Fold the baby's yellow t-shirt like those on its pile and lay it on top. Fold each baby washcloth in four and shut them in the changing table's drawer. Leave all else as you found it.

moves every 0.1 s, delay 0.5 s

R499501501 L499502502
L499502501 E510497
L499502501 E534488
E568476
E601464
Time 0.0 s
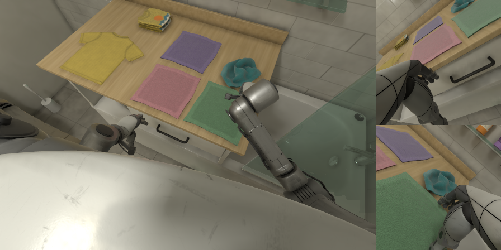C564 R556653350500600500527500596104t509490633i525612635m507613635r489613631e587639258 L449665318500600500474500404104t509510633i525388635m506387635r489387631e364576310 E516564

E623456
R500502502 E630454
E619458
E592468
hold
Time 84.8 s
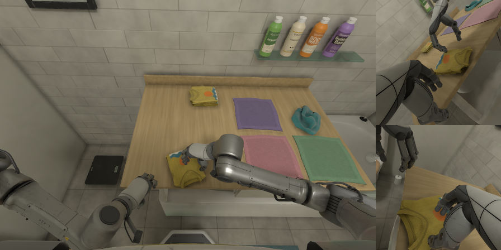C552 R511670327498600495413501550054t513516634i525586635m507586635r489587631e618628278 L466671297500598519459518411049t513482634i525417635m506416635r489416631e382598289 E500552

R491504513501481500500t500497500i500503500m500503500r500503500 L499508490510503497500i500498500r500499500
R491505512501482500500t500499500i500501500m500501500r500501500 L500509491509503498500t500501500m500499500r500499500
R492505510501483500500t500497500i500503500m500503500r500502500 L500510491509502498500t500501500m500498500
R493505507500483500500t500499500i500501500m500501500 L500510490508502497500t500501500r500499500
R495505505500484500500t500497500i500502500m500502500r500502500 L501510490508502497500t500502500i500499500r500498500
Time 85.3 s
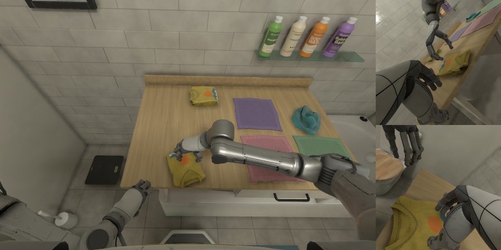C552 R505671335500600498401500517059t512513634i525589635m507589635r489589631e615617296 L463673293505593536455534418053t513484634i525415635m506414635r489414631e377603277 E500552

R497506503501485500500t500499500 L502510490508502498500
R500507502501488500500t500498500i500502500m500502500r500502500 L503511490508501498500i500499500m500499500
R500509501501491501500 L505513490509501497500
R501514500 L508516491509500497500
R502520499500499500500 L511519492509499497500e510516492
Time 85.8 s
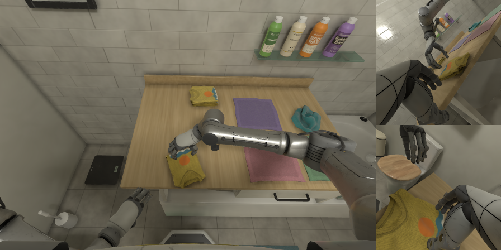C552 R500673340500600499401500485065t512510634i525592635m507592635r489592631e607609309 L462677289511586550454549426056t513485634i525413635m507412635r488412631e377607271 E500552

R502522499 L514520492509498496500e513519492
R501520500 L514519493508498496500e512516491
R501513499 L509512495505498498500e504506493
hold
hold
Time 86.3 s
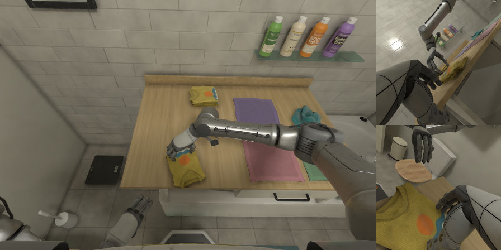C552 R499678342500600501406500467069t512508634i525594635m507594635r488594631e602607313 L464683285516576562455562436059t512487634i525412635m507411635r488411631e381615266 E500552

Rm499500500
hold
hold
hold
hold
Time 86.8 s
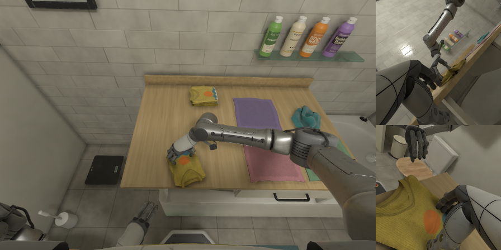C552 R499685342500600500406500467069t512508634i525594635m507594635r488594631e600610312 L468689283518568571460571442059t512487634i525412635m507411635r488411631e389624263 E500552

hold
Rm500500501
Rt500501501i499500501
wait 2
Rt500499500i500502500
Rt500503500i500500499m500499500r500497500
Rt500509499i500497499m500497499r500495500
Rt500514499i500494500m500496499
Rt500511499i500494500m500495499r500495500
Rt500506500i500494500m500494500r500494500
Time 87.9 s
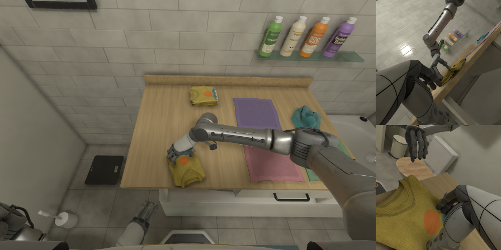C552 R499685342500600501406500467069t512508635i524594636m506593636r488594631e600610312 L468689283518568571460571442059t512487634i525412635m507411635r488411631e389624263 E500552

Rt500502500m500494501r500493500
Rt499500500r500494500
Ri500498500m500496500r500495500
Rr500496500
Ri501498500
Rr500498500
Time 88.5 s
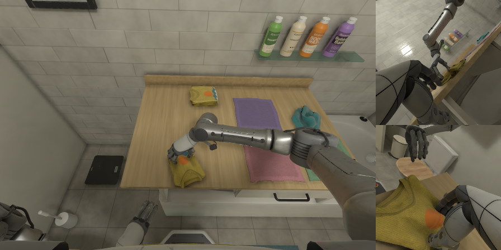C552 R499685342500600501406500467052t513519634i524588635m506588635r489587631e600610312 L468689283518568571460571442059t512487634i525412635m507411635r488411631e389624263 E500552

hold
Ri500499500r500499500
Rm500498500
Rr500499500
hold
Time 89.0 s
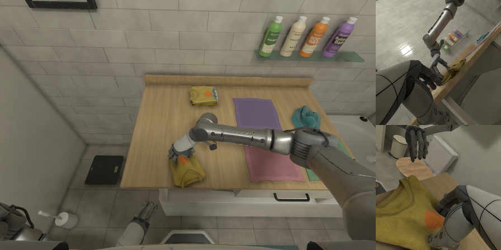C552 R499685342500600501406500467049t513518634i525585635m506583635r489579631e600610312 L468689283518568571460571442059t512487634i525412635m507411635r488411631e389624263 E500552

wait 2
R502502499500502500500
R502502498500505500500
R502502497500508500500
R502501496500510500500
R502501495500511500500
R502502494500512500500
R502502493500513500500
R501502492500514501500
R501502491500515501500r500499500
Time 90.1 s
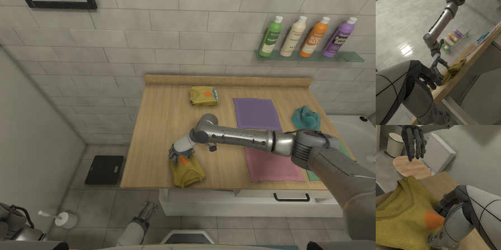C552 R499685341500600500404500472048t513518634i525584635m506581635r489578631e601611310 L468689283518568571460571442059t512487634i525412635m507411635r488411631e389624263 E500552

R501502490500516500500
R501502489500517500500
R501502489500517500500
R500502488500517500500
R499502487500516500500
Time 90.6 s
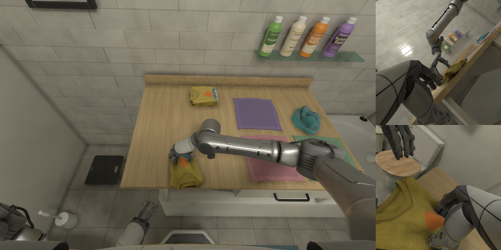C552 R499685339500600500400500493048t513518634i525583635m506581635r489577631e605616304 L468689283518568571460571442059t512487634i525412635m507411635r488411631e389624263 E500552

R499502487500516500500
R499502487501515500500
R499502487501514500500
R498502487500513500500
R498502487500512500500
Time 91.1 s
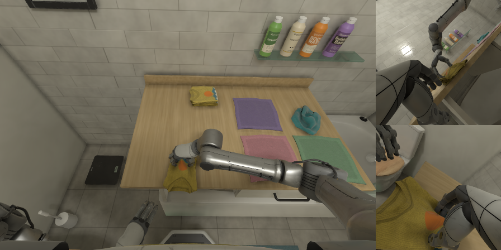C552 R499685334501600500402501521048t513519634i525583635m506581635r489577631e606626291 L468689283518568571460571442059t512487634i525412635m507411635r488411631e389624263 E500552

R499502489500511500500
R499502490500509500500
R500502492500507500500
R501502495
R501501498500502500500
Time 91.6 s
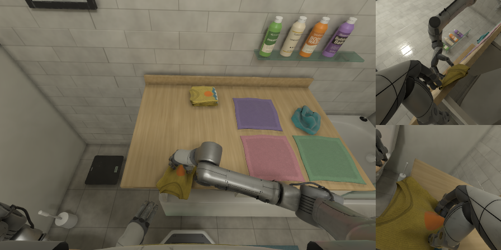C552 R497685328501600500411500545047t513519634i525583635m506581635r489577631e603636278 L468689283518568571460571442059t512487634i525412635m507411635r488411631e389624263 E500552

hold
R502502499
hold
hold
hold
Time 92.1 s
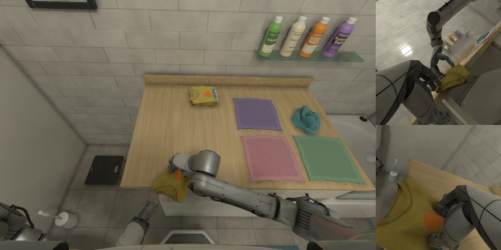C552 R496685324501600500418500557047t513519634i525584635m506581635r489577631e600640270 L468689283518568571460571442059t512487634i525412635m507411635r488411631e389624263 E500552

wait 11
R501502499
hold
hold
hold
hold
L503502502502500499500t500501500i500499500
L506503505504500498500i500498500m500499500r500499500
L508504508506500497500t500501500
L509504509506500496500t500502500m500498500r500498500
L510505511507500495500i500499500
L512504514508500494500i500499500
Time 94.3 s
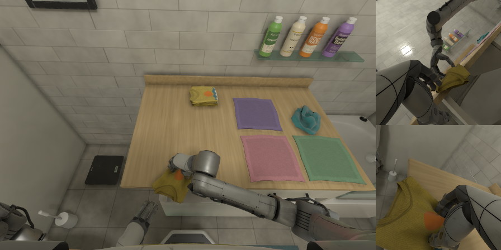C552 R496685324501600500418501557047t513519634i525584635m506581635r489577631e599641269 L468689283518568571460571442059t512487634i525412635m507411635r488411631e389624263 E500552

L514504516508500494500t500502500i500498500m500498500r500498500
L515503518509500494500
L517503520508500495500i500498500
L519502523508500495500
L520501526506500496500e512503513
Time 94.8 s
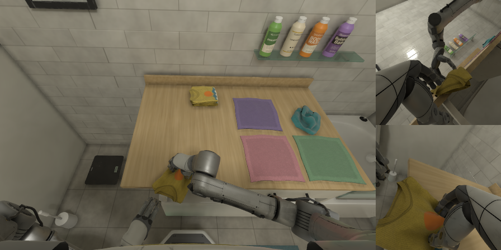C552 R496685324501600500418501557047t513519634i525584635m506581635r489577631e599641269 L471690288522560577464578449063t512489634i525410635m507409635r488409631e393627264 E500552

L520500527505500496500t500499500i500501500m500501500r500501500
L516499520503500498500t500496500i499503500
L510497511502500499500t500499500i500502500r500502500
L505496505t500499500i500501500m500501500r500503500
L503495503t500495500i500503500m500503500r500506500
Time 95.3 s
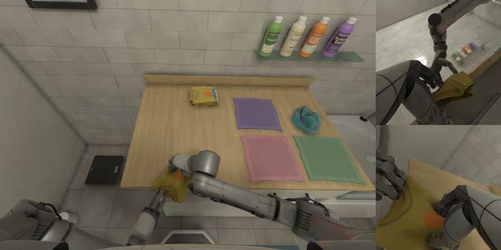C552 R496685324501600500418501557047t513519634i525584635m506581635r489577631e599641269 L479691298527545585473588461066t512490634i525408635m507408635r488407631e403633267 E500552

L502495502t500499500i500502500r500502500
L502495501t500496500i500503500r500503500
L502496500t500500499i500501500m500501500r500499500
L502496500t500497500i500502500m500501500r500502500
Lt500501500i499500500r500499500
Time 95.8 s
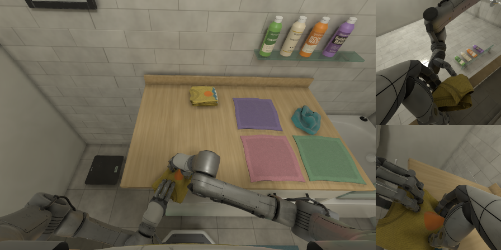C552 R496685324501600500418501557047t513519634i525584635m506581635r489577631e599641269 L485689307529539587477591467063t512488634i525409635m507409635r488409631e409634272 E500552

Li500499500
Li500499500
hold
hold
hold
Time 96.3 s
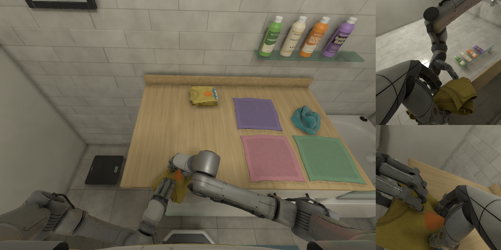C552 R496685324501600500418501557047t513519634i525584635m506581635r489577631e599641269 L486686308529540587476591466056t513485634i525413635m507412635r488413631e408633273 E500552

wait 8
Lt500499500r500503500
L500500498t500495500i500503500m500502500r500505500
Lt500499500i500501500r500501500
Lt501496500i500504500m500505500r500502500
L501501499t501496500i500505500m500505500r500503500
Lm500505500r500505500
L500500498499500501500t501496500i500505500m500505500r500505500
Lt501496500i500505500m500505500r500505500
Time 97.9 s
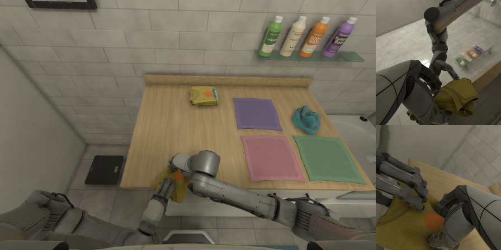C552 R496685324501600500418501557047t513519634i525584635m506581635r489577631e599641269 L486686308529540587476591466054t513483634i525413635m507413635r488415631e407633273 E500552

Lt501496500i500505500m500505500r500504500
L501501498t501496500i500505500m500505500r500504500
Lt501496500i500504500m500504500r500504500
L500500498t501496500i500505500m500504500r500504500
Lt501496500m500503500r500504500
